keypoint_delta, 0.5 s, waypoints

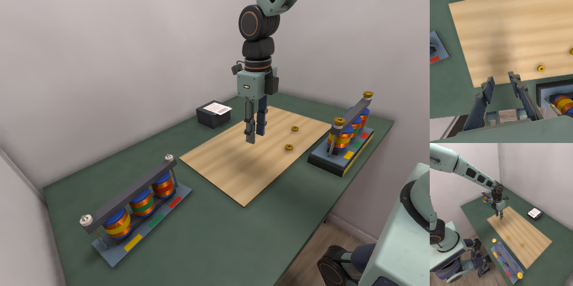R 90 327 508, -1 100 -1, 66 1 75, 41. Base. Camera 1276, -5 57 82, 100 9 0

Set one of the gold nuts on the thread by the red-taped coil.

R619537575508500497496499506 B500500500
